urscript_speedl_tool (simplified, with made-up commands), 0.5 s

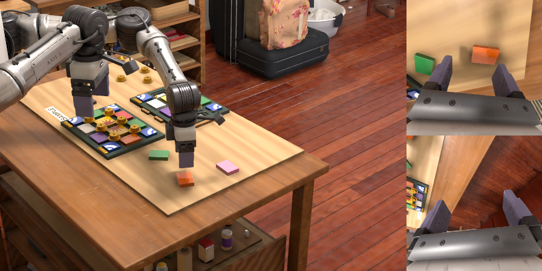R -246 633 1281, 0 100 0, -19 0 -98, 94. L -58 912 1509, 0 100 1, 16 1 -99, 72. Base. Camera 991, 0 49 87, 100 1 0

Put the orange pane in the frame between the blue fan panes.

right: speedl(in_tool([0.000, 0.000, 0.000, 0.00, 0.00, 0.00]), a=5)
right: rq_move(0)
left: speedl(in_tool([-0.001, 0.034, 0.024, -0.01, 0.01, -0.06]), a=5)
left: rq_move(60)
set_base([0.000, 0.000, 0.000])
